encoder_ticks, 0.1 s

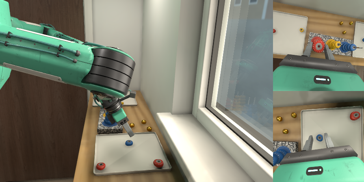R joints 79 32 -113 109 -141 68 100, 577 -116 70, 49 -3 -87, -7 -100 -1, 41. L joints 75 64 -92 123 52 -60 -126, 560 269 178, 48 -13 -86, -24 -97 1, 42. Torso joints 696. Base. Camera 304 -922 516, 33 89 -30, 94 -34 2
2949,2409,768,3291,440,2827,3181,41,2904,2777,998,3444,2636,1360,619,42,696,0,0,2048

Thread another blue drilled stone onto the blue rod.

2940,2406,767,3283,432,2823,3183,41,2905,2759,1000,3421,2642,1363,612,32,696,0,0,2048
